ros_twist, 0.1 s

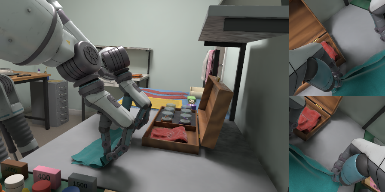R 548 -341 824, -15 2 -99, 98 -14 -15, 0, tips 22 50 154, 30 67 155, 6 61 155. L 586 -156 826, -15 3 -99, -96 24 15, 0, tips 21 -47 154, 31 -65 156, 6 -61 154. Camera 648 -844 1096, -3 98 -22, 100 5 6

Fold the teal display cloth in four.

right_twist: {linear: {x: 0.008, y: 0.001, z: 0.003}, angular: {x: -0.03, y: -0.24, z: 0.00}}
right_gripper: {position: 0.021}
right_thumb: {thumb_x: -0.004, thumb_y: -0.095, thumb_z: 0.003}
right_index: {index_x: 0.002, index_y: 0.087, index_z: 0.005}
right_middle: {middle_x: 0.002, middle_y: 0.048, middle_z: -0.002}
left_twist: {linear: {x: 0.010, y: -0.005, z: 0.003}, angular: {x: -0.05, y: -0.24, z: 0.00}}
left_gripper: {position: 0.019}
left_thumb: {thumb_x: -0.007, thumb_y: 0.092, thumb_z: 0.008}
left_index: {index_x: -0.001, index_y: -0.079, index_z: 0.006}
left_middle: {middle_x: -0.001, middle_y: -0.045, middle_z: 0.000}
